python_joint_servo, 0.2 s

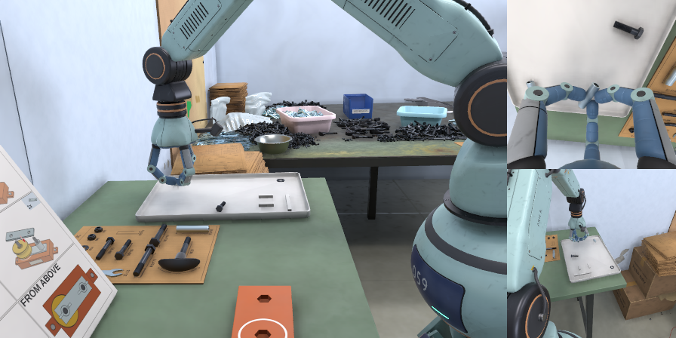R joints 35 36 85 8 51 -97, 445 -322 47, 0 1 -100, 53 85 0, 11, tips 0 -17 132, 11 7 131, -9 7 131. Torso joints 206. Base. Camera 416 561 351, -14 -94 -30, -99 16 -3
arm.servo_j([0.606, 0.631, 1.484, 0.137, 0.887, -1.700])
arm.gripper.move(0.011)
arm.move_thumb(0.000, -0.017, 0.132)
arm.move_index(0.011, 0.007, 0.131)
arm.move_middle(-0.009, 0.007, 0.131)
torso.move(0.206)
base.move(0.000, 0.000, 0.000)

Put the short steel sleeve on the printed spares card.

arm.servo_j([0.499, 0.639, 1.455, 0.114, 0.896, -1.717])
arm.gripper.move(0.000)
arm.move_thumb(0.000, -0.014, 0.130)
arm.move_index(0.009, 0.005, 0.129)
arm.move_middle(-0.007, 0.004, 0.129)
